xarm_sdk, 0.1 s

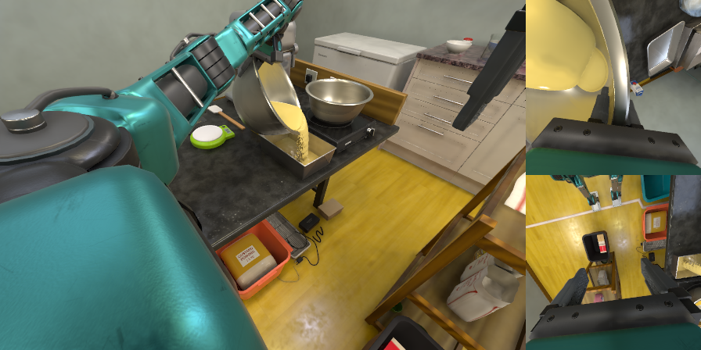R 346 41 460, 0 0 -100, 0 100 0, 94. L 478 646 326, -26 51 -82, -81 35 47, 19. Camera 93 67 550, 45 58 -68, 79 -62 0
right.set_servo_cartesian([346.1, 41.3, 459.5, -179.9, -0.1, 179.9])
right.set_gripper_position(850)
left.set_servo_cartesian([478.4, 645.8, 326.1, 149.9, 19.0, -123.8])
left.set_gripper_position(171)

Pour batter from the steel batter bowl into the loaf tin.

right.set_servo_cartesian([344.6, 39.6, 460.1, -180.0, 0.0, 180.0])
left.set_servo_cartesian([482.5, 638.3, 335.0, 150.6, 20.9, -124.1])
left.set_gripper_position(4)
